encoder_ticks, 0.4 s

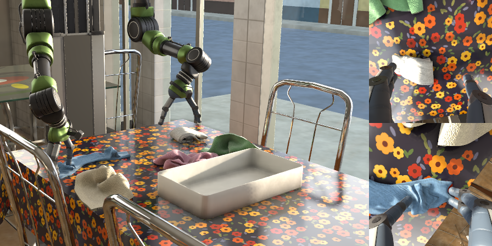R joints 18 24 36 22 -94 30, 486 -306 803, 0 0 -100, 60 -80 0, 71, tips 0 -45 145, 12 44 146, -12 44 147. L joints 8 -4 86 37 -97 68, 409 198 870, 1 0 -100, -23 -97 0, 126, tips 0 75 146, 12 -74 147, -12 -74 147. Torso joints 813. Base. Camera 2038 -905 1391, -79 55 -26, 56 83 2
2247,2325,2458,2296,975,2393,71,0,-45,145,12,44,146,-12,44,147,2137,2002,3027,2474,947,2825,126,0,75,146,12,-74,147,-12,-74,147,813,0,0,2048

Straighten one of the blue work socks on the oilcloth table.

2247,2333,2439,2296,986,2389,72,0,-45,145,12,44,146,-12,44,147,2202,2007,3020,2449,907,2762,126,0,75,146,12,-74,147,-12,-74,147,813,0,0,2048
